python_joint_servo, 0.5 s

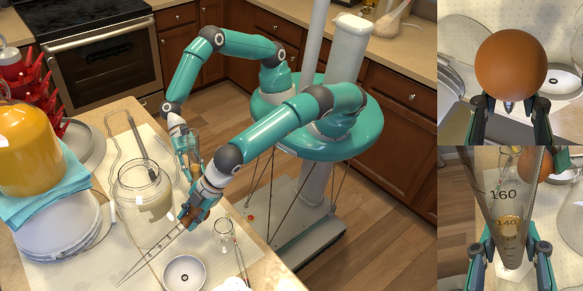R joints -9 59 74 59 46 65, 629 95 97, 16 87 -47, 98 -18 0, 34. L joints 3 54 53 -10 47 11, 739 226 102, 45 -17 -88, -17 95 -27, 31. Torso joints 595. Camera 985 717 886, -42 -60 -68, -81 58 -1
right.servo_j([-0.163, 1.024, 1.292, 1.038, 0.804, 1.134])
right.gripper.move(0.034)
left.servo_j([0.045, 0.935, 0.922, -0.172, 0.814, 0.199])
left.gripper.move(0.031)
torso.move(0.595)

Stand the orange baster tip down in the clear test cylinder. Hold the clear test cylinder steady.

right.servo_j([-0.163, 1.023, 1.294, 1.038, 0.803, 1.134])
right.gripper.move(0.029)
left.servo_j([0.038, 0.722, 0.956, 0.105, 1.012, 0.505])
left.gripper.move(0.021)
